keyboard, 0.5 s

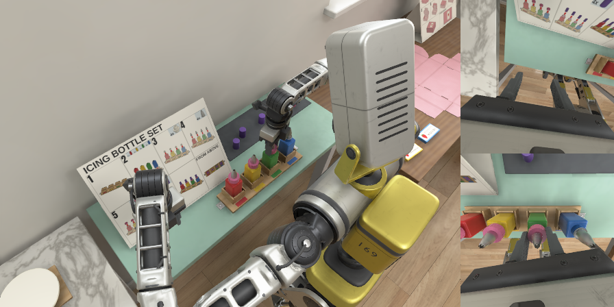R 141 822 664, 0 100 0, 58 0 82, 34. L -161 754 344, -1 100 0, 74 0 67, 57. Base. Camera 947, 0 79 61, 100 0 0

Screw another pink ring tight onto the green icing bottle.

R> e64 x6
